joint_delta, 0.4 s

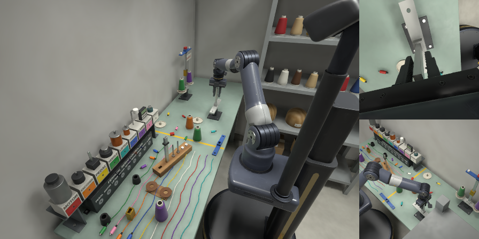R joints 54 48 58 0 75 -144, 389 -457 178, 0 1 -100, -100 0 0, 26. Torso joints 437. Base. Camera 125 785 830, 34 -75 -57, -92 -40 -2

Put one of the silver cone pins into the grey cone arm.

R500493486500521500500
